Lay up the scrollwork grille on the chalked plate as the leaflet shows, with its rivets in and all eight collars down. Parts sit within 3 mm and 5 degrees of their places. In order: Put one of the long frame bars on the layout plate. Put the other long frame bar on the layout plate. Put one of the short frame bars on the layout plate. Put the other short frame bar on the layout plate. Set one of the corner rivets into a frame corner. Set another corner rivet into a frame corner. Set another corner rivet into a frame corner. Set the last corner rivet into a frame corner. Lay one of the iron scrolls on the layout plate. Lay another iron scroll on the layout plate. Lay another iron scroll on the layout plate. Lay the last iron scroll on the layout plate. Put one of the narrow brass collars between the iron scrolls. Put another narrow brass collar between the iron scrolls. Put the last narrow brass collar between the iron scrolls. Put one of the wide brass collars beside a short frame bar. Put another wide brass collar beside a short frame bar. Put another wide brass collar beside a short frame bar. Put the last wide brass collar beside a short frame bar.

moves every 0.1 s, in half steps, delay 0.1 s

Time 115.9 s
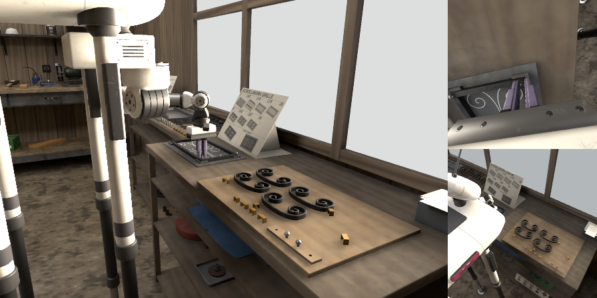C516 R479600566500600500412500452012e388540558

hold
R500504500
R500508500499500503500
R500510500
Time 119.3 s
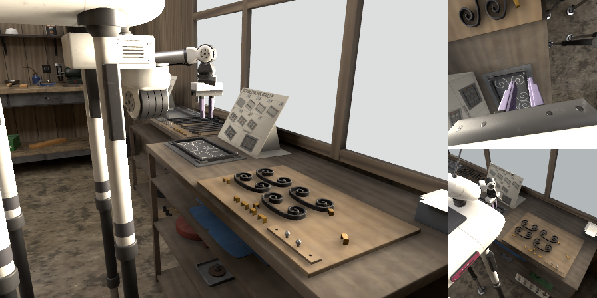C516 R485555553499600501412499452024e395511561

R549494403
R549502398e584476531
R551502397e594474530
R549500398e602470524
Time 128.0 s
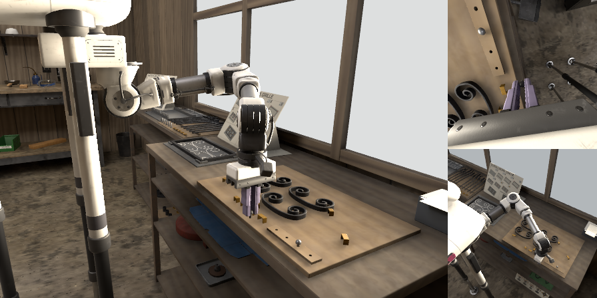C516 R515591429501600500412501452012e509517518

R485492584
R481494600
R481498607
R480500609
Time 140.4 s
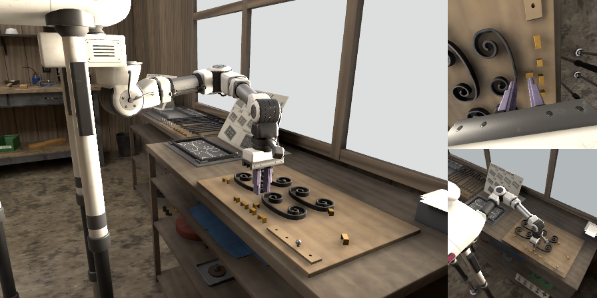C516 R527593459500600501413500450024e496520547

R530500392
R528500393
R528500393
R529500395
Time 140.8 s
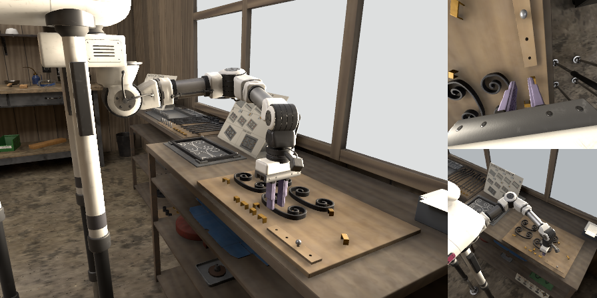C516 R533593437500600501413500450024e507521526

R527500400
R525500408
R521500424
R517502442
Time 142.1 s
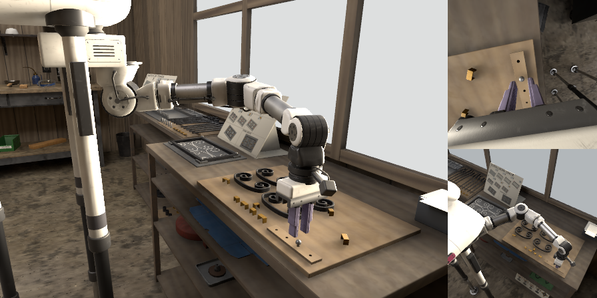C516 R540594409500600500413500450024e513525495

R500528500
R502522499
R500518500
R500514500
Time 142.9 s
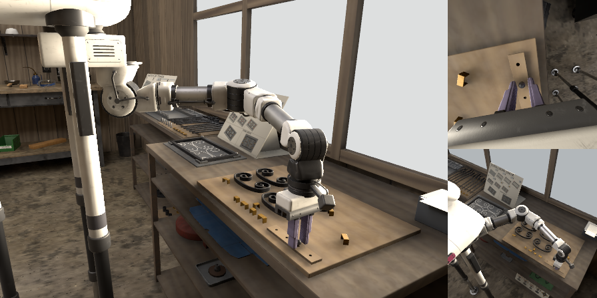C516 R541601409500600501413501450024e513528495

hold
R501500502500500500476
hold
R500500500
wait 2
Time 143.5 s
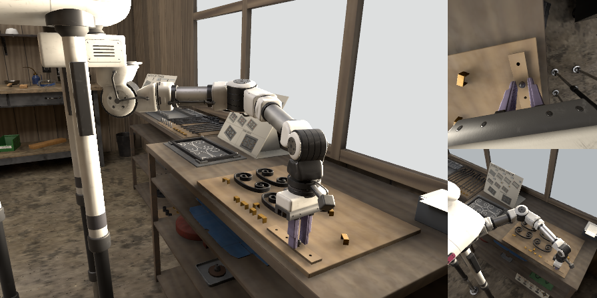C516 R541601410500600501413501450016e513528495

hold
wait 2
R500490500
R500480500
R500468500
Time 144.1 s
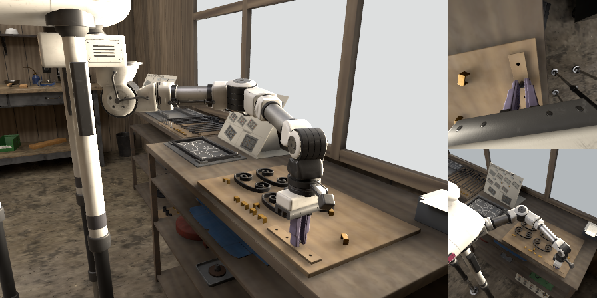C516 R541600409500600501413501450012e513528495

R500462500
R500468500
R500480500
R500490500
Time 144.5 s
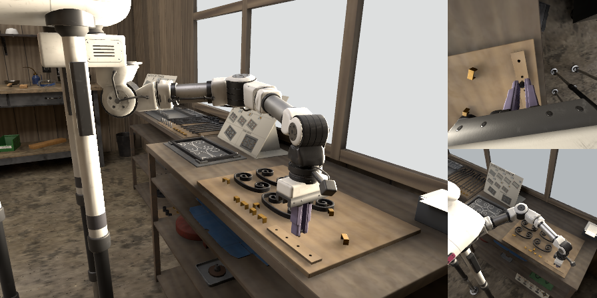C516 R541593410500600501413501450012e513525495

hold
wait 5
R498502501
hold
R500500500
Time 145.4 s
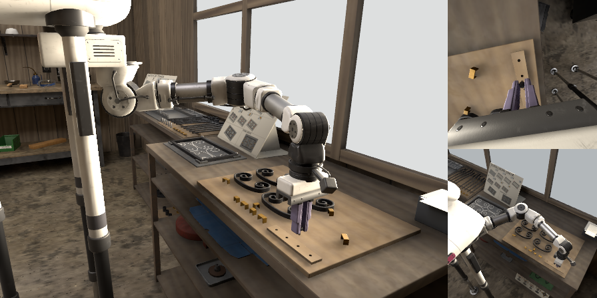C516 R541592410500600501413501450012e513524495

hold
R500498500
R496494506
R492488515
R483486536500498500500
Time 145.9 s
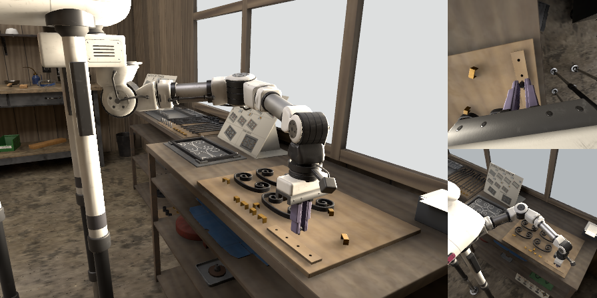C516 R540592410500600501413501451012e513524496

R474488558500496500500
R463492582500492500500
R457496596501490502500e484494600
R454498603501490502500
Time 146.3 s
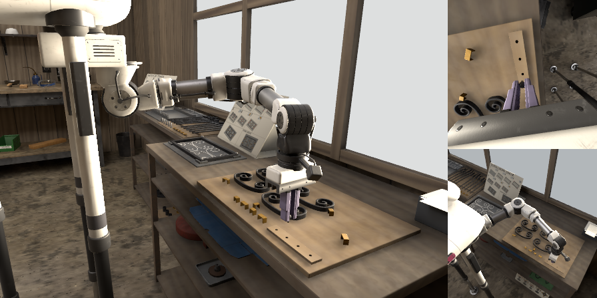C516 R535590421501600501415501448012e511521508

R454500603501490502500
R452500603501490502500
R452500603501490502500
R454500603501490502500
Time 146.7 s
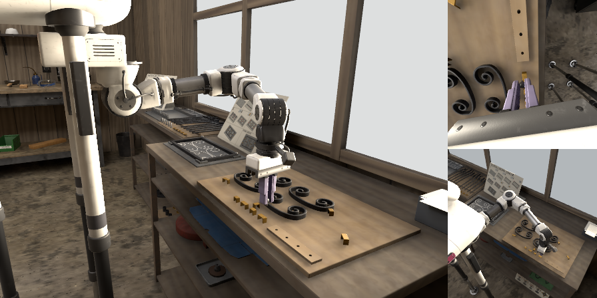C516 R526589443501600501419501442012e505519530

R454500603501490502500
R455500604501490502500
R455500604500490500500
R454498603500490500500
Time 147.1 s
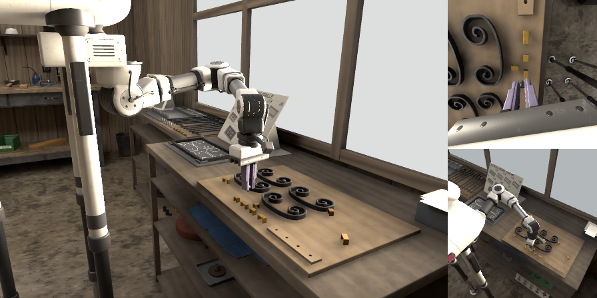C516 R516589465500600501423501436012e493516551

R454498603500488500500
R454500603501488502500e396498583
R454500603501490502500
R454500603501490502500
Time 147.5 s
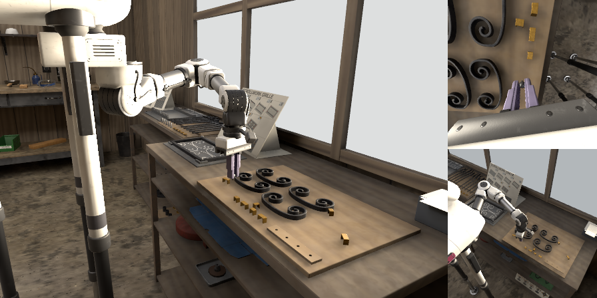C516 R506589487500600501429501430012e472515569

R454500603500490500500
R454500603500490500500
R454500603500490500500
R456500602501490502500
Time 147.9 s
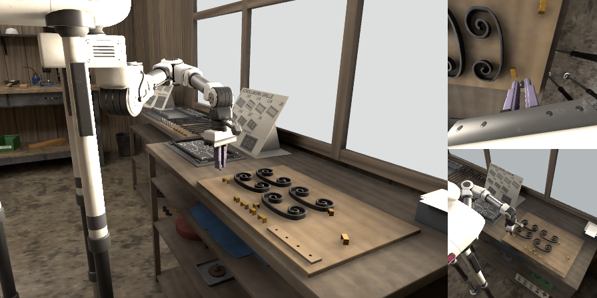C516 R496589508500600501434501425012e445514582

R456500602501490502500
R456500603500490500500e363504501
R455500604500490500500e368508492
R455500604502490499500
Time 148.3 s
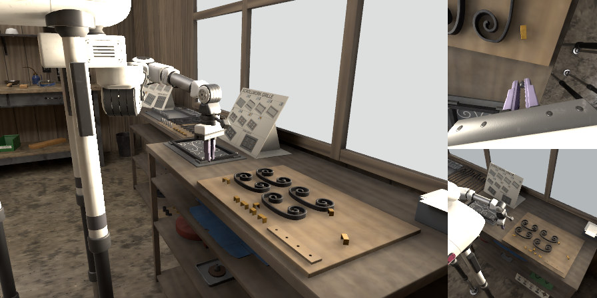C516 R487589530500600500439500420012e416514584

R454500603502490499500
R454500603500490500500
R455500604501488502500
R455502604501488502500
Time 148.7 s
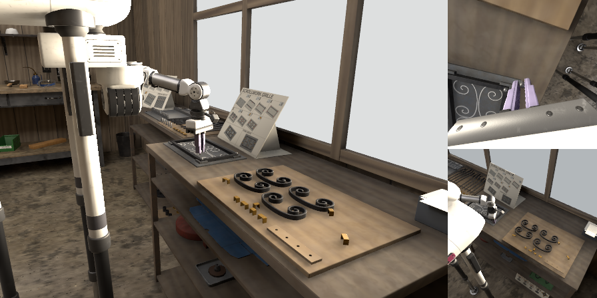C516 R477589552500600500445500416012e391515579

R455502604502490499500
R454500603502490499500
R454500603501490502500
R455500604501490502500
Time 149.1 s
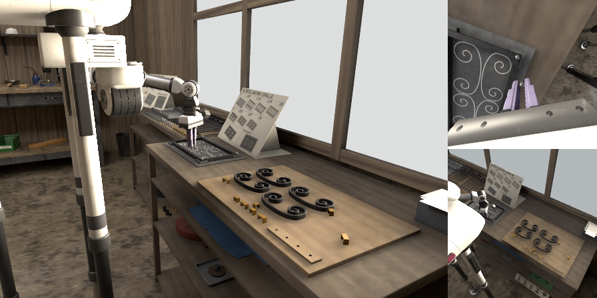C516 R467589574500600500452500412012e377515572

R455500604502490499500
R455500604502490499500e478516489
R455500604500490500500
R455500604501490502500
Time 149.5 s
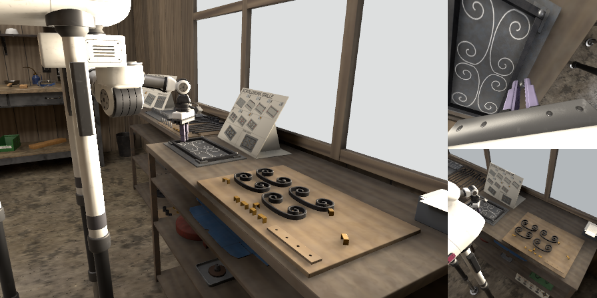C516 R457589595500600500459500409012e371517569

R454502603503490501500
R454502603503490501500
R454502603500490500500
R456506599500490500500
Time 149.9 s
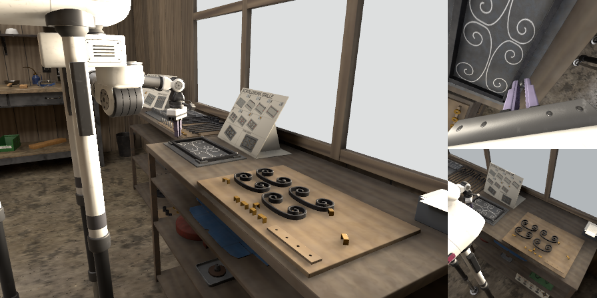C516 R448590617499600500466500406012e371519569

R463514589503492501500
R471526567503494501500
R481532546
R490530525
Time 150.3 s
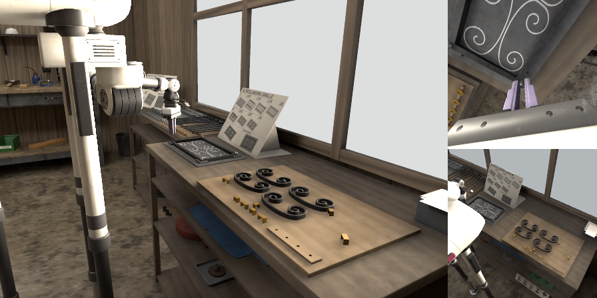C516 R440592635500600499471499404012e375523572

R497520508
R502512499
R502506499
hold
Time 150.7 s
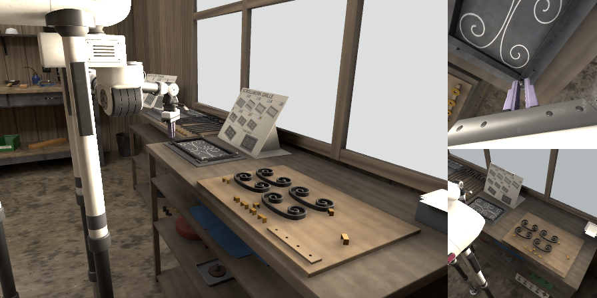C516 R438597638500600500472500404012e376525573

hold
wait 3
R498502501
R499504503497500499500
R499506503
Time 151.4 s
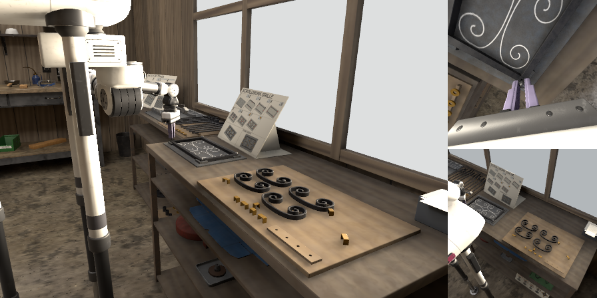C516 R438598638500600500472500404012e376526573

R500508500
R502510499
R500510500
R500506500
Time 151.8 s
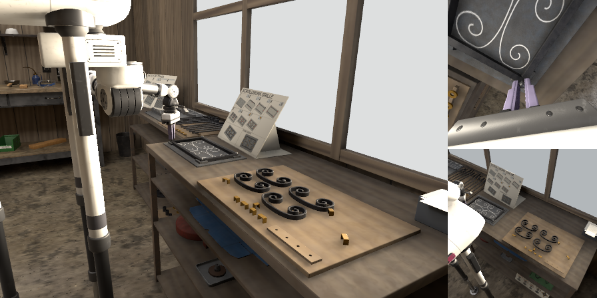C516 R438599639500600499472499404012e377527574

hold
hold
R500502500502500499500
R500506500504500498500
R500508500
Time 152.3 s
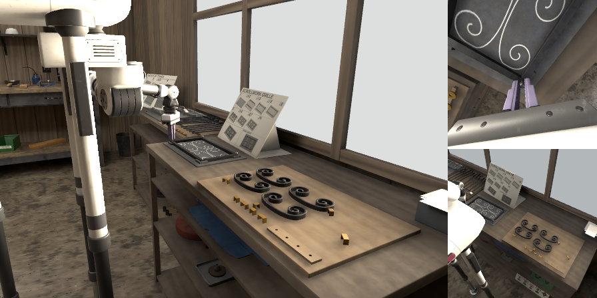C516 R438600639500600499472499404012e376527574

R500506500
R500504500
R500504500
hold
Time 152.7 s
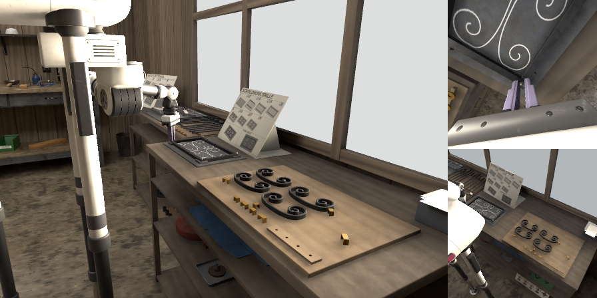C516 R438601639501600500472500404012e376528573

hold
hold
R500500500500500500512
hold
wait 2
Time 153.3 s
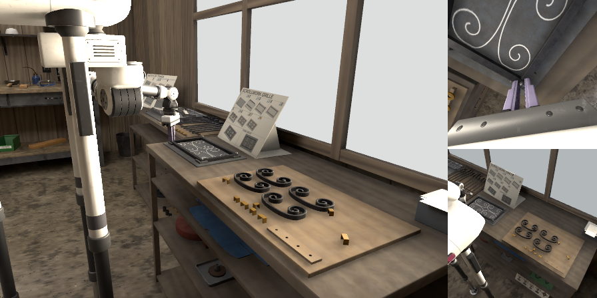C516 R438602639501600500472500404012e376528573

hold
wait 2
R500496500
hold
R500496500
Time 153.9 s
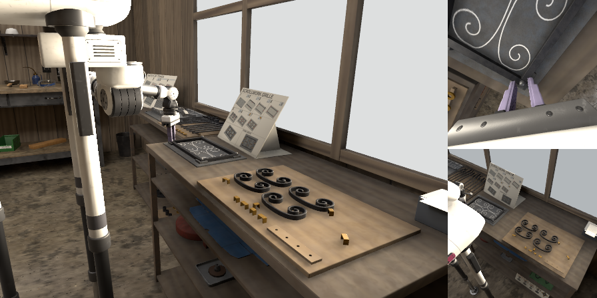C516 R438601639501600500472500404024e376528573

hold
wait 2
R500490500500500500491
R503480496
R511470483500498500500
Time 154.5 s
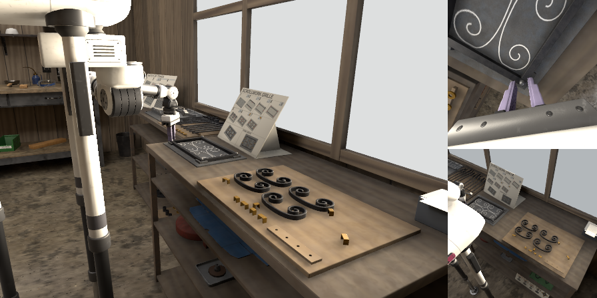C516 R438600638501600500472500404024e376527573

R523468466500496500500
R538474442500492500500
R550484422500488500500
R558494412500484500500
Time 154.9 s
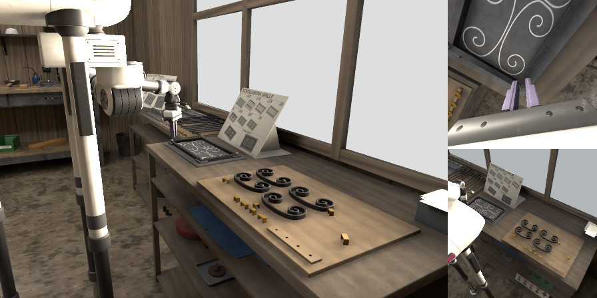C516 R443594632501600500475501403015e374523572

R562498410499484498500
R561500408497484499500
R561500408497484499500e513496507
R561500408498484501500e520500512
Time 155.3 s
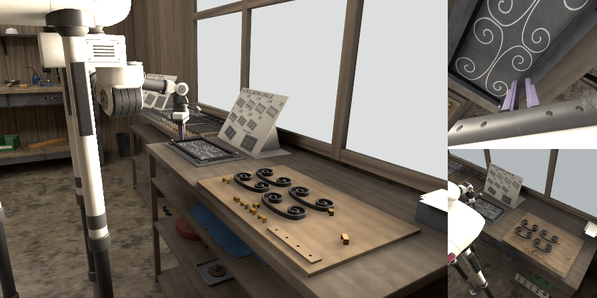C516 R455593613501600501486501401015e374520572

R561500408498482501500e525494514
R561500408500482500500e533490517
R559500409499484498500e539496518
R561498408497484499500
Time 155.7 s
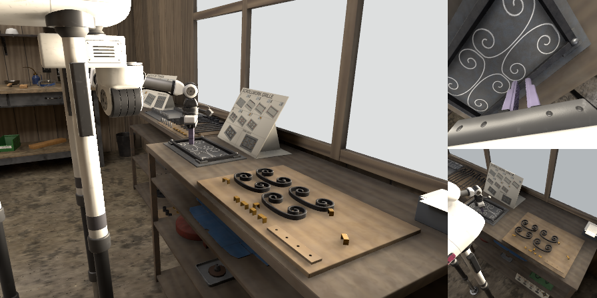C516 R468594594500600501498501400015e380519574

R561500408498482501500
R561502408498482501500
R559500409500484500500
R559500409500484500500
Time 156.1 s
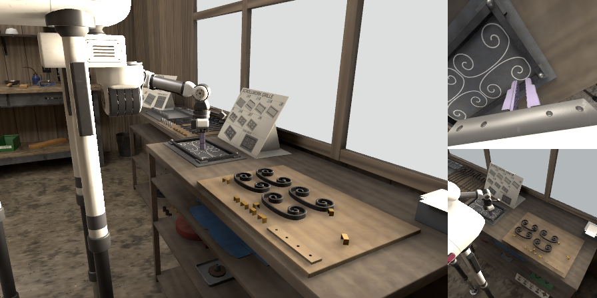C516 R481594574500600501511501401015e391517580

R559500409500484500500
R559500409497482499500
R560500411497482499500
R559500409500484500500e599506510
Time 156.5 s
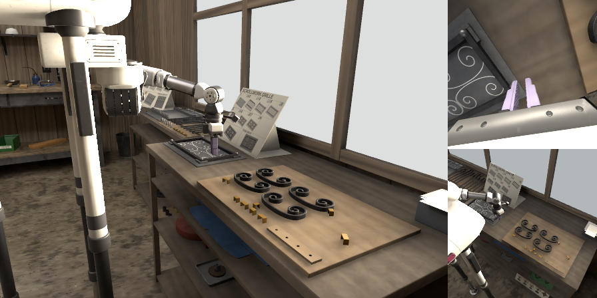C516 R493594555500600501522501403015e409517584

R559500409500484500500e606506501
R559500409500482500500e608508496
R560500411498482501500
R562500410498484501500
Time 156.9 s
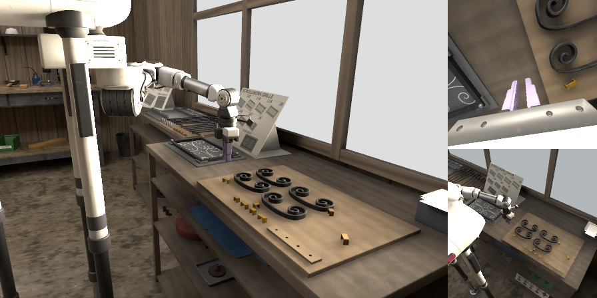C516 R506594536500600501534501406015e431518585

R560500411500484500500
R555500415500484500500
R551502424499486498500
R542502438499492498500
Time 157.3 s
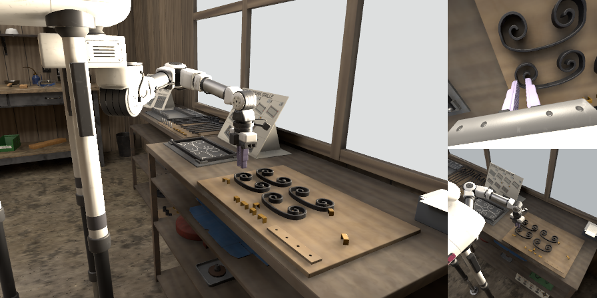C516 R518593517499600501545501411015e454519579

R532504452500496500500
R518506470
R509508486
R503506496
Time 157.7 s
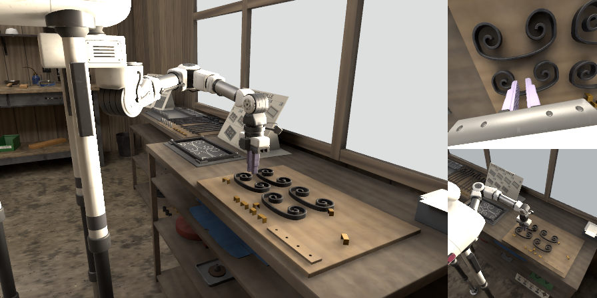C516 R525594506499600501549501413015e467520574

hold
hold
hold
hold
R503514501
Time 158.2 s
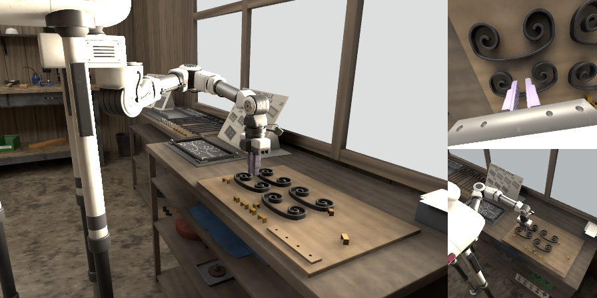C516 R525595506500600501549501413015e467520574

R504526503
R503532501
R500528500
R500522500
